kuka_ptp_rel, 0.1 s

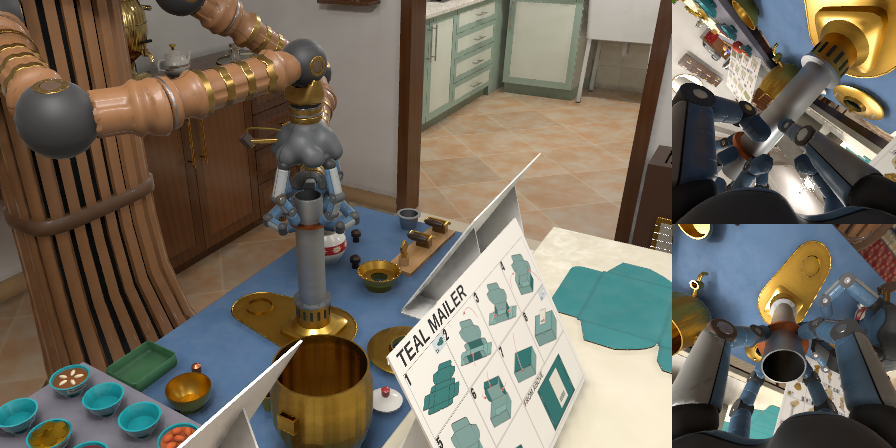R joints 27 79 -89 103 79 -93 -3, 632 -8 981, -1 0 -100, 18 98 0, 59, tips 0 -39 178, 41 0 179, 0 40 179, -41 -1 179. L joints 73 57 -123 119 30 -13 17, 606 29 893, 53 -78 -34, -19 28 -94, 15, tips 0 0 179, 34 0 132, 0 -34 132, -34 0 132. Torso joints 355. Base. Camera 1297 -897 1504, -50 74 -45, 83 55 -2

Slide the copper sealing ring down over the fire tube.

R: PTP_REL {A1 0.10, A2 -0.99, A3 -1.04, A4 -0.45, A5 -1.20, A6 0.87, A7 -0.34}
R: GRIP(44.1)
L: PTP_REL {A1 0.00, A2 -0.08, A3 -0.09, A4 -0.14, A5 -0.06, A6 0.10, A7 -0.05}
L: GRIP(15.2)
SET_torso({t1 1.4})
